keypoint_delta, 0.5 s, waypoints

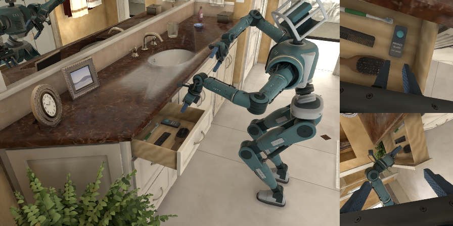R 250 626 1517, -48 48 -74, 27 88 40, 110. L 76 798 1295, -36 92 16, 40 0 92, 26. Camera 925, 0 54 84, 100 0 0

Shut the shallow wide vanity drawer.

R500500500 L620465458458486477482486523
